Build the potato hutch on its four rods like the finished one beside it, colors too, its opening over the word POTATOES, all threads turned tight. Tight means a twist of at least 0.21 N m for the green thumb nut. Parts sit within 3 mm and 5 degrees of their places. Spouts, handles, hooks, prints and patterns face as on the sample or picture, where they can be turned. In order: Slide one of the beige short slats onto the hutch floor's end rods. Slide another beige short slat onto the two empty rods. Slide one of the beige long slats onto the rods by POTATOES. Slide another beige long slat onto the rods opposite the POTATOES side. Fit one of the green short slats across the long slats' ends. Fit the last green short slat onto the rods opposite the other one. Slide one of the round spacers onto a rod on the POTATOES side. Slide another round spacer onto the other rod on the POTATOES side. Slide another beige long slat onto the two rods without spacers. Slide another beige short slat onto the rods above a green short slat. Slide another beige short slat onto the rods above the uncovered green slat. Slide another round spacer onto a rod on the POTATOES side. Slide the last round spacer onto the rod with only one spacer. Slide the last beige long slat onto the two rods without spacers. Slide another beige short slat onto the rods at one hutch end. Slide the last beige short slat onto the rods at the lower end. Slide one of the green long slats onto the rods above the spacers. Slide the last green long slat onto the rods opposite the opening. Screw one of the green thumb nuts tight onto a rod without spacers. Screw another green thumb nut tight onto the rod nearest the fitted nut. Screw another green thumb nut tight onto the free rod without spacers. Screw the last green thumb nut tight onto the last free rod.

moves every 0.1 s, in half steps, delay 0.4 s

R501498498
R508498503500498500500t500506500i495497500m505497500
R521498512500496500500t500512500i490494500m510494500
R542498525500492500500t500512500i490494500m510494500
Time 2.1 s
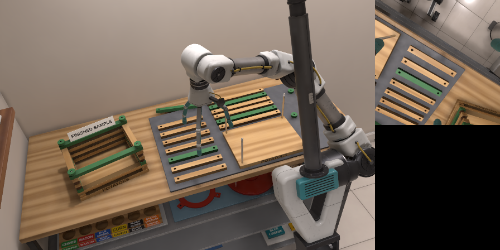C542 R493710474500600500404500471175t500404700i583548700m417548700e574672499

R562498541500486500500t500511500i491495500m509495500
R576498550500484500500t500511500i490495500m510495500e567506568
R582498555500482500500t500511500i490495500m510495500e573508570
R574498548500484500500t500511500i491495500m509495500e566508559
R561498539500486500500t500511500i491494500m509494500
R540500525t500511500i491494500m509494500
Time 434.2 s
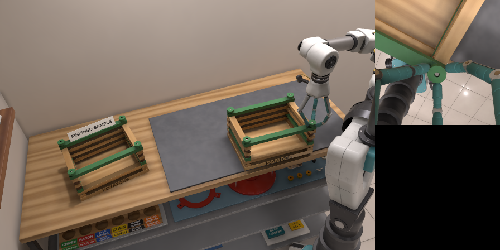C542 R597741510500600500598500520027t500480700i517510699m483510699e670688555

Rt500521493m523486490
Ri478486490
R501498496502506501500i477485490m522485490
R501498496502540501500t500521492i477484489m523485489
R499500496502580501500
R499500497500610500500t500524491i473484488m524482488
R501500498500616500500t500526491i468485486m525478487e515496493
R500500500500586500500t500528489i462487483m523474486
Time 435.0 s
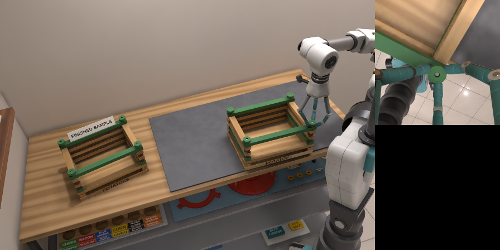C542 R597742510500600500598500520022t500482699i515509699m486509699e670688555

R501500503500550500500i459491484m517470487
Ri456495484m512467488
Rt501527490i455497483m512465487
Rt501526491i453498483m513466487
Rt501526490i453499482
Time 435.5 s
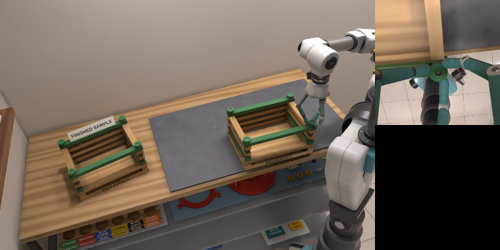C542 R597742509500600500591500458024t500482699i522501699m497515697e670687555

R505500504501482498500t501514496i477495493m511488495
R505500504501444498500t500501500i501499500m502502500
R506500502502416501500t500499500i502499500m502502500
R503500503502408501500t500499499i502499500m502502499
R504490501500426500500t500498500i503499500m503503499
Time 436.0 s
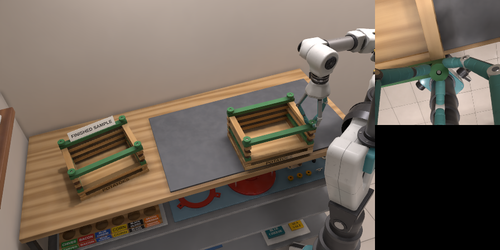C542 R597742509500600500587500451022t500483698i522502699m491509698e671687555

R502472501500454500500t500498500i503501500m503502499e501488496
R503450499t500491500i505508500m489504500
R506430500t500483500i507513500m479506500
R523424508t500483501i509514500m478507501
R549426524t500491501i506509500m487504501
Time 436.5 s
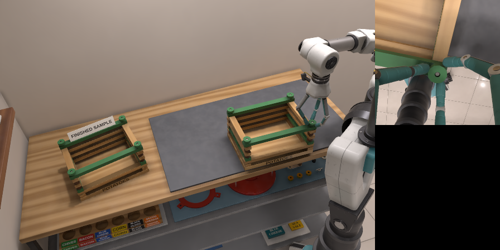C542 R598742510500600500600500498029t500479698i524502699m489513699e671688555

R574434537i502505500
R592440545m499499500
R586450543
R564462534
R545474522
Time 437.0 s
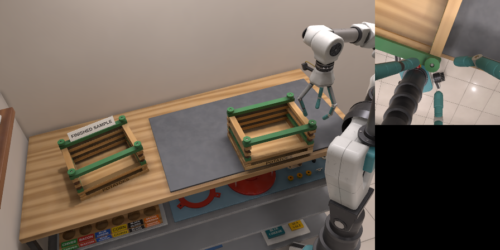C542 R601729512500600500600500507064t500461699i534517699m468520699e674684554

R533480516
R529482514e541500463
R529482513
R533480514
R538478518
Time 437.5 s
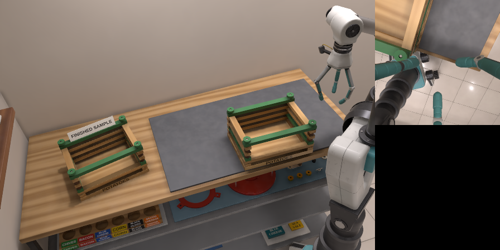C542 R616720521499600500600501507064t500461700i534519699m467519699e693686542

R534478516e552478442
R524484511e540476453
hold
hold
hold
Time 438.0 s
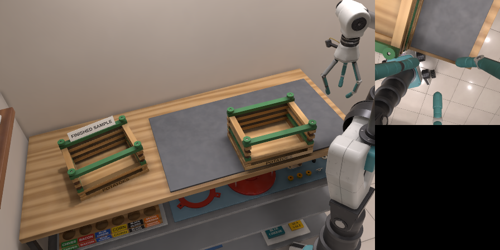C542 R623716525500600500600500507064t500461700i534519699m467519699e700686535

hold
hold
hold
hold
R498498495
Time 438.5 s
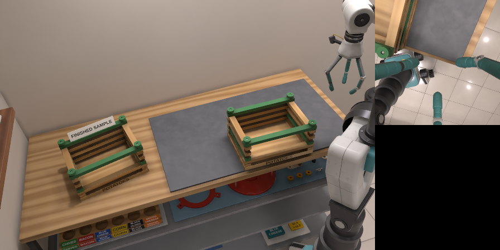C542 R626715527500600500600500507064t500461700i534519699m467519699e704683531

hold
hold
hold
hold
hold
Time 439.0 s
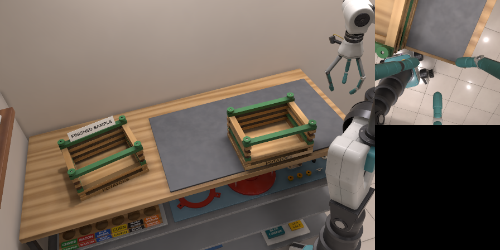C542 R626715527500600500600500507064t500461700i534519699m467519699e704683531

hold
hold
hold
hold
hold
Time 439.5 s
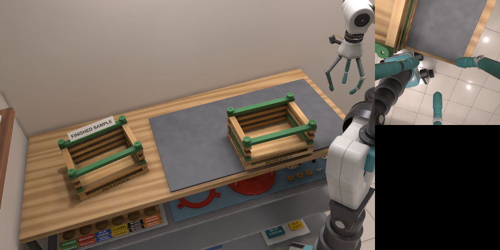C542 R626715527500600500600500507064t500461700i534519699m467519699e704683531

done
